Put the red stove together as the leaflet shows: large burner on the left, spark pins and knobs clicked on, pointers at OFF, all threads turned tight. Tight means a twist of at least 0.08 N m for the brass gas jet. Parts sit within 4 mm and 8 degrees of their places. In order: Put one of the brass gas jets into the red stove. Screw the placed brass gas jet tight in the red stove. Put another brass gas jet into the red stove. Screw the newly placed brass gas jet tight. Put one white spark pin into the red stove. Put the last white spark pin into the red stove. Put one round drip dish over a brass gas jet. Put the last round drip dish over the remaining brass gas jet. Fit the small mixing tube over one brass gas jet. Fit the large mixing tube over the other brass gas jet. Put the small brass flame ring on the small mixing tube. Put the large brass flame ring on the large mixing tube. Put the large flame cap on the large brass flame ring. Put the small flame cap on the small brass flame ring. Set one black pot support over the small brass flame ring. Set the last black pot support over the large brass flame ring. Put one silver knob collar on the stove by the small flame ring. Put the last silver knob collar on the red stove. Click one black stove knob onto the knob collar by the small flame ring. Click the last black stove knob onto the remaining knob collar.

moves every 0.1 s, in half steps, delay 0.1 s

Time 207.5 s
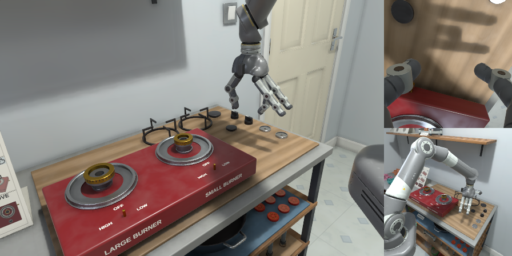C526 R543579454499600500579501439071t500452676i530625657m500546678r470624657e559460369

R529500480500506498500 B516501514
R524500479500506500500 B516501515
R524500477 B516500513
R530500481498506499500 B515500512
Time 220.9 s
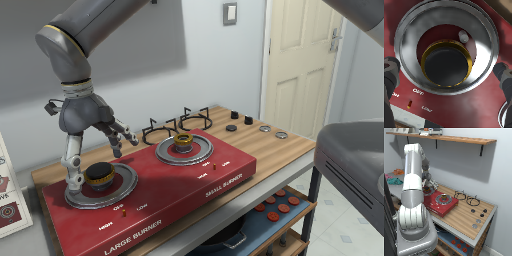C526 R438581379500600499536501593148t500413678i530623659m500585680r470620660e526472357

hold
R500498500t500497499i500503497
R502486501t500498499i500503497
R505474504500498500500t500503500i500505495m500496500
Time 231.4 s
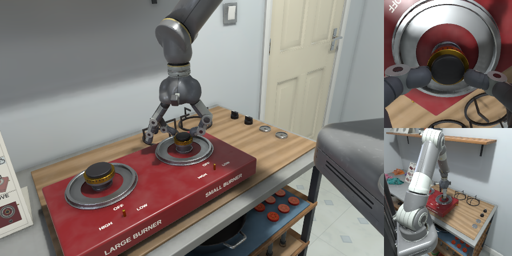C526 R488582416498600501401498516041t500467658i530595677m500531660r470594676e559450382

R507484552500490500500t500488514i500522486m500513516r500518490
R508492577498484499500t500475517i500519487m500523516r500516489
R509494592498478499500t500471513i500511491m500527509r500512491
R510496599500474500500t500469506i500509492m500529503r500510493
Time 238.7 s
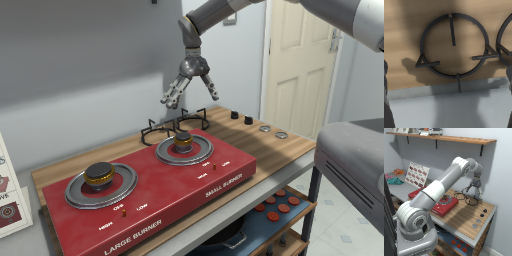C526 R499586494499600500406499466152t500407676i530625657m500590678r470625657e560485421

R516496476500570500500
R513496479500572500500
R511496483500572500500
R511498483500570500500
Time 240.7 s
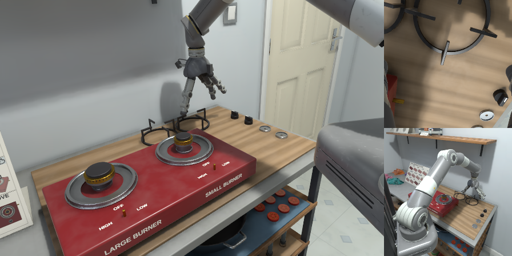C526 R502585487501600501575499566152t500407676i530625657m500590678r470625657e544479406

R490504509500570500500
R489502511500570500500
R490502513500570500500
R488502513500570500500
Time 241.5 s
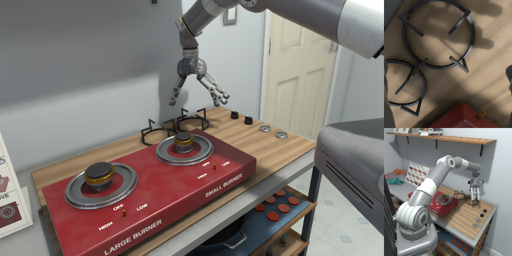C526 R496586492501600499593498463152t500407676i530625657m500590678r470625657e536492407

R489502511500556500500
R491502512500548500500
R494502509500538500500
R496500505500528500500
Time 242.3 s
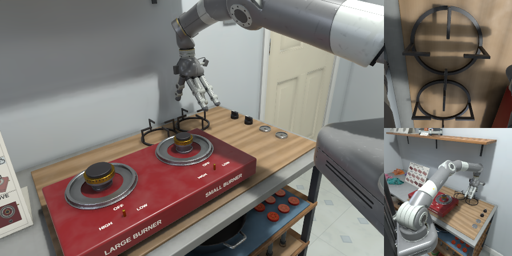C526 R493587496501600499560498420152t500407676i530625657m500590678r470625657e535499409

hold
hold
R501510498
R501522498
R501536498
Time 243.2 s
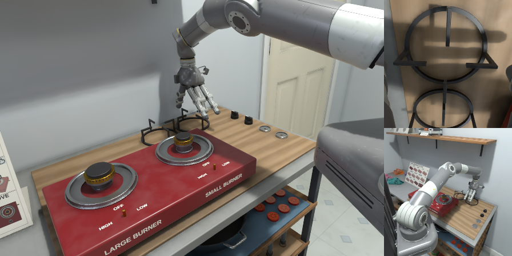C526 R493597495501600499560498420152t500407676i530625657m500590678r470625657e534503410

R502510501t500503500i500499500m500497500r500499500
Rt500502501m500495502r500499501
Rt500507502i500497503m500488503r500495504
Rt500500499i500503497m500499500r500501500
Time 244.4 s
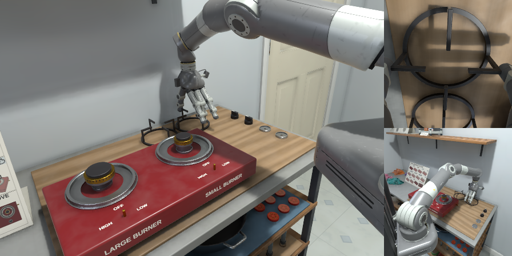C526 R494599495501600499560498420142t500415678i530611667m500580681r470609668e534504410

Rt500509502i500492505r500492505
R500492500i500492505r500492505
R500482500i500492504r500491504
R501464498500498500500i500492504
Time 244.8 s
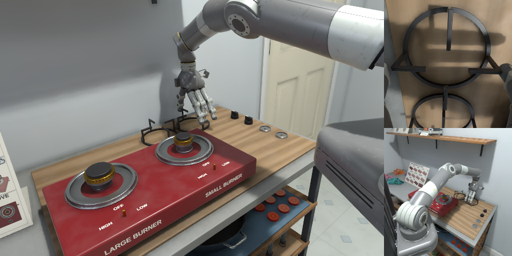C526 R494598495501600499560498420141t500415677i530602673m500580681r470600674e534503409

R500448496500496500500
R499428491500492500500
R500414483500488500500
R498408467500484500500
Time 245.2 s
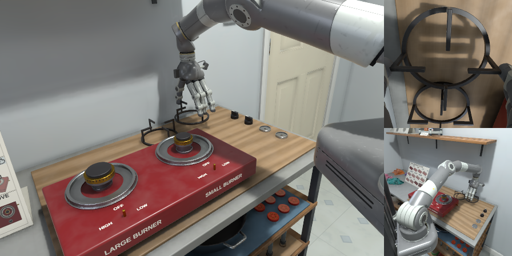C526 R493585494501600499564499423141t500415677i530595676m500579681r470595676e535494406

R497412454500478500500
R496422436500468500500
R494434422498458499500
R494448412499450497500
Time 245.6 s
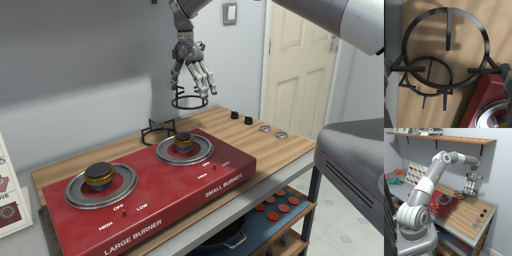C526 R493567482500600500578500438141t500415677i530595676m500579681r470595676e536477394

R493464405499444497500
R491478397498438499500
R494488396498436499500
R494496396499434497500
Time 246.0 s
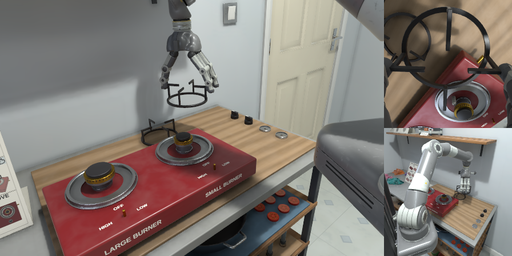C526 R491560461501600500598499478141t500415677i530595676m500579681r470595676e542461379

R491500397499434497500
R493504398498438499500
R495508399498442499500
R494514403500448500500
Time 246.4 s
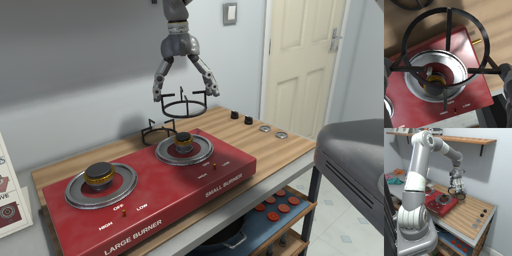C526 R490561438501600501596499527141t500415677i530595676m500579681r470595676e549451368

R493522411500456500500
R495528427498468499500
R497534443498478499500
R498536462498488499500
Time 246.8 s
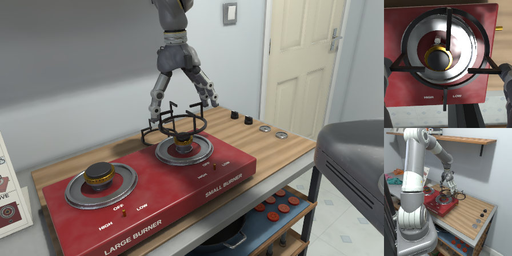C526 R488566420501600501583499555141t500415677i530595676m500579681r470595676e552448362

R497532480500494500500
R499522491500496500500
R501512496
hold
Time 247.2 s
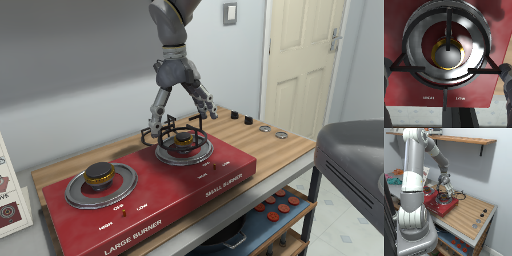C526 R488573415501600501580498560141t500415677i530595676m500579681r470595676e550449362

hold
hold
hold
R502508501
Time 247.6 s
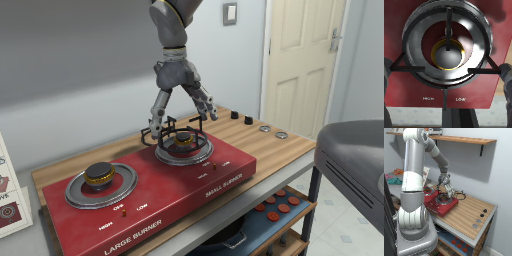C526 R488573415501600501580498560141t500415677i530595676m500579681r470595676e551449362

R504516501502500501500
R504522501e489508496
R502522501
R501520498
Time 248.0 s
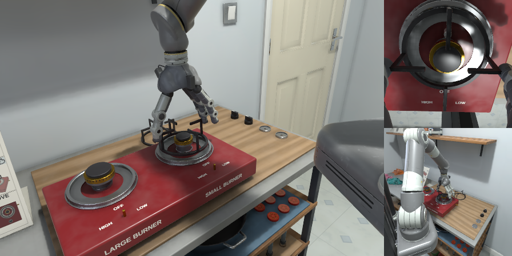C526 R488577416501600502580498560141t500415677i530595676m500579681r470595676e548451362

R500514500t500511503i500499500r500500501
R500508500
R501504498
R501502498
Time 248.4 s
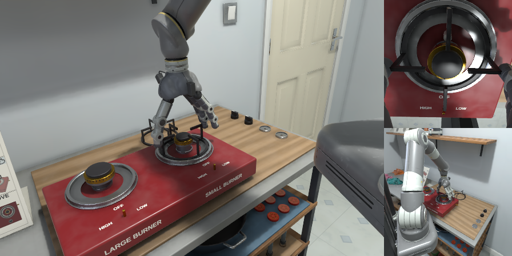C526 R488580416501600502580498560141t500415677i530594676m500579681r470595676e547452362

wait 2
Rt500505502m500492502
R502498501t500499500m500500501
R502496501t500498500m500502500
R502494501t500498500m500502500
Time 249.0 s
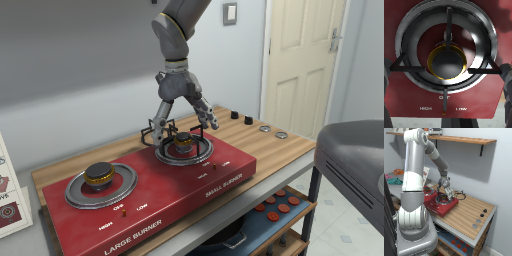C526 R488580416501600502580498560145t500413677i530594676m500581681r470595677e547452362

R500484500t500497500m500502500
R498474506
R487476527i500507497m500503500r500507496
R476484555t500498500i500518490m500504499r500517491
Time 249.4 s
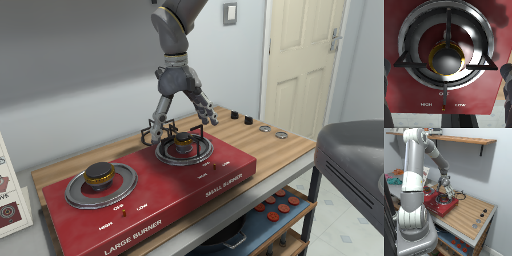C526 R487576418501600502580498560151t500410677i530595676m500584680r470596676e548451363

R464492578i500520489m500505498r500519489
R457496591500502500500t500498499i500519488m500504498r500516490
R456498594i500515489m500504498r500510492
R455498596i500510492r500510492
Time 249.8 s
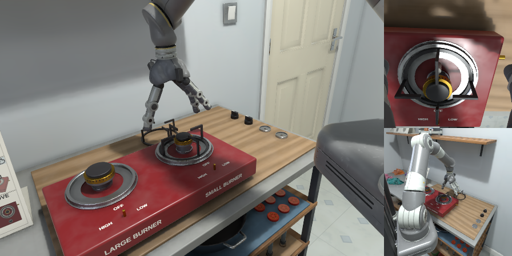C526 R478574437502600502581498559152t500409676i530618663m500589679r470616665e540461373

R454502598499500502500r500508493
R455506596t500499500i500503497r500506495
R457512592r500503497
R460518585i500501499
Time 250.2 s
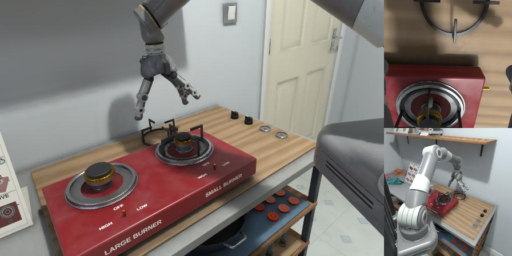C526 R468576458502600501581498559152t500407676i530623658m500590678r470624658e532478389

R467528571i500501499
R475536557
R481538536
R490534520
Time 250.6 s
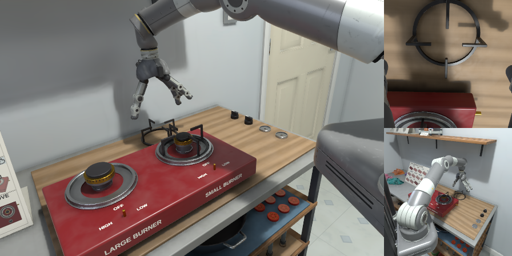C526 R462583471502600501581498559152t500407676i530624657m500590678r470624657e529497400

R494524509
R499514504
R500506500500502500500
R500500500
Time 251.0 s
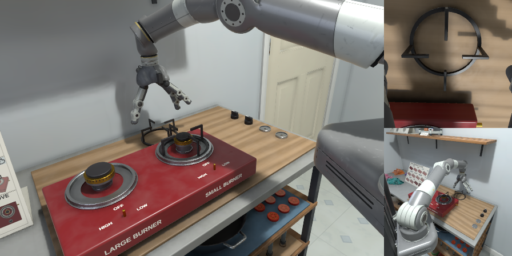C526 R462587472501600501581498559152t500407676i530624657m500590678r470624657e528500401

hold
hold
R501510498
R501520496500498500500
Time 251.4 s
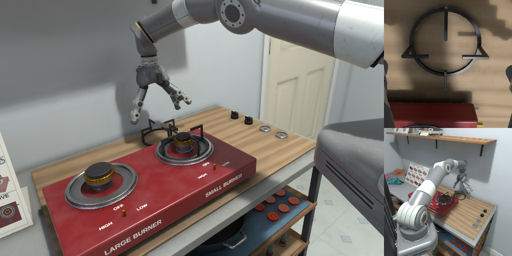C526 R462587472501600501581498558152t500407676i530624657m500590678r470624657e528500401

R501536496
R501544496
R501542498
R500530500t500504500m500496500
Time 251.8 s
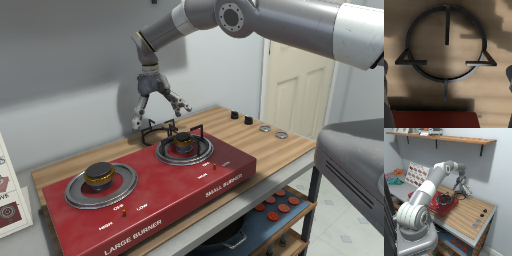C526 R462596471502600501581498559152t500407676i530624657m500590678r470624657e527503401

R500516500t500503501i500499501m500494502r500499501
R500508500t500502500i500501500m500497500r500501500
R500504500t500502501i500499501m500495502r500499501
Rt500507502i500495504m500488503r500494505
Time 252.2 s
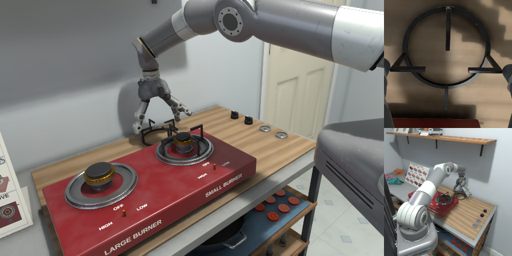C526 R462599471501600501581498559151t500411677i530625657m500585679r470625657e527504402

Rt500501500i500499501m500499500r500499500
Rt500503501i500498502m500495501r500501499
Rt500507502i500494505m500489502r500501499
Rt500510503m500483504r500497503
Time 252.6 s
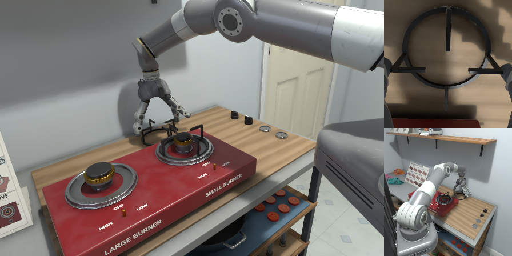C526 R462599471501600501581498559144t500413677i530621660m500581680r470618663e527504402

Rt500510503i500492506r500494505
Rt500510503i500492506m500483503r500494504
Ri500492505r500495504
Rt500510502i500492505r500495503
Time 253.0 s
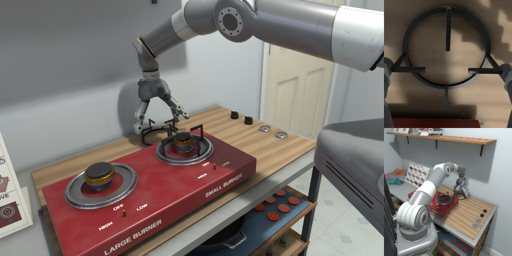C526 R462599471501600501581498559142t500414678i530611667m500580680r470611668e527504402

Ri500492505r500494504
Ri500492505
R502492501i500492505r500495503
R502482501i500493504
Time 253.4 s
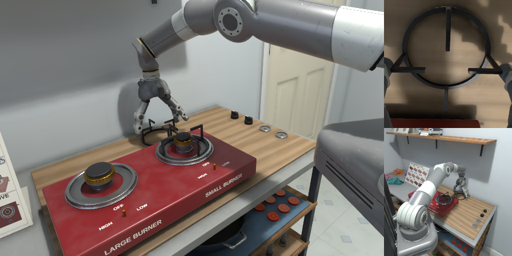C526 R462598471502600501581498559141t500415677i530602673m500579680r470605672e527504402

R501462498500498500500
R500446496500496500500i500497501r500498501
R496424488500492500500
R496412479500488500500
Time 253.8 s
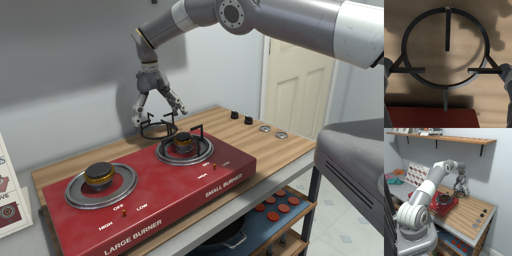C526 R462587470501600501579498562141t500415677i530597676m500579680r470602673e528498400

R491408462500484500500t500511503i500498501m500483503r500498501
R487414445500480500500
R483426431500472500500
R479438418498464499500
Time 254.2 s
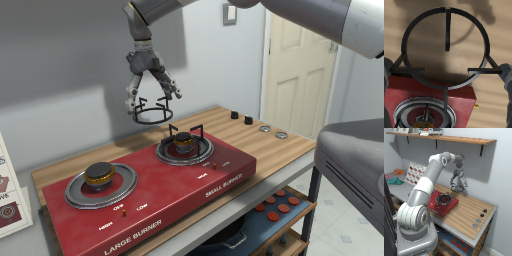C526 R459569459500600502567499574141t500415677i530595676m500579680r470601674e530484391

R478452409498456499500
R476464404501452498500
R475476400501448498500
R474484397498446499500
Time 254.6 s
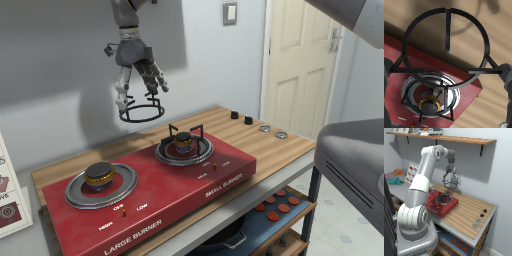C526 R453561438500600502536498593141t500415677i530595676m500579680r470601674e532472380

R475490400498444499500
R475496400500442500500
R476500398498444499500
R475502400498446499500
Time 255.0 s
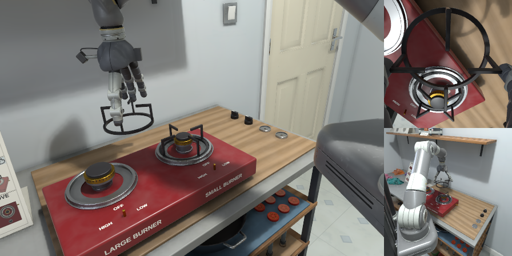C526 R448560415500600502492498600141t500415677i530595676m500579680r470601674e533466371

R475506402498450499500
R475508400500452500500
R477516402500456500500
R476520409498464499500
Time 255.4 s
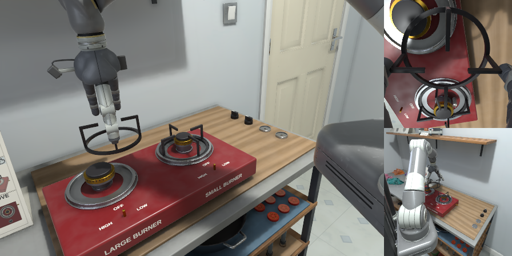C526 R442562393499600502456498590141t500415677i530595676m500579680r470601674e533464364

R480528425498472499500
R484532442500480500500
R492534460499488502500
R496530477499494502500
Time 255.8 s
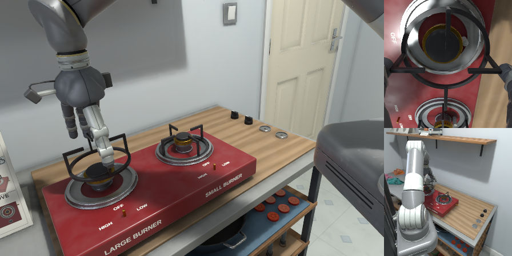C526 R438570379499600501441498581141t500415677i530595676m500579680r470601674e530467360

R499522491
R499512497
R501504498
hold
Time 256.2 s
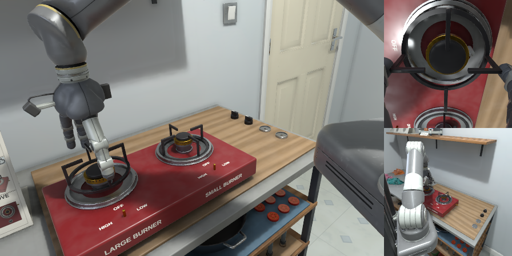C526 R438573378499600501441498580141t500415677i530595676m500579680r470601674e529468360

hold
R502498501500498500500
hold
hold
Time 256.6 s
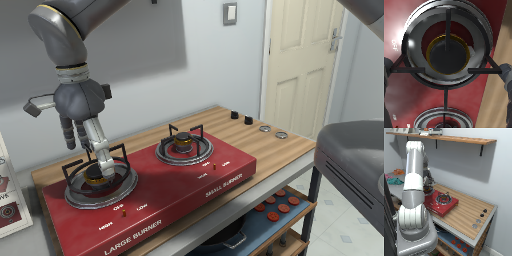C526 R438573378499600501440499580141t500415677i530595676m500579680r470601674e529468360

R499506502499502502500
R499514504
R501520503499502502500
R502522501
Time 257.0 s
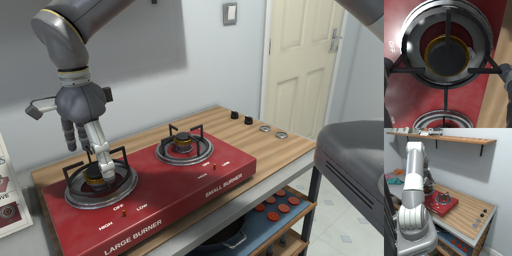C526 R438576378498600501441498581141t500415677i530595676m500579680r470601674e529468361

R500518500
R500514500
R500510500
R502506501
